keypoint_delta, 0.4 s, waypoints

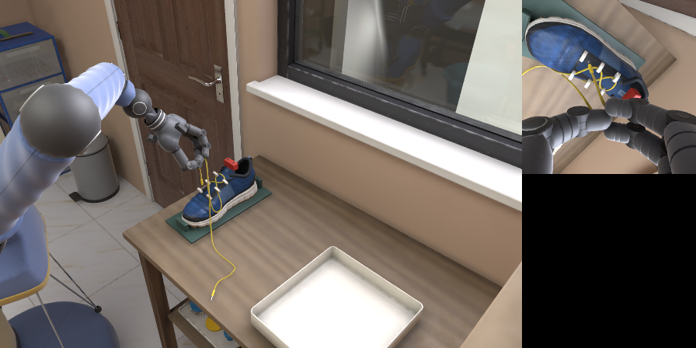R -187 752 1111, 56 80 19, 19 -35 92, 0, tips 0 -9 157, 15 4 159, -15 5 159. Base. Camera 961, -1 59 81, 100 2 0

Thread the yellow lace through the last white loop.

R498500499499502496500499504t500505497i500496498m500496498 B500500500
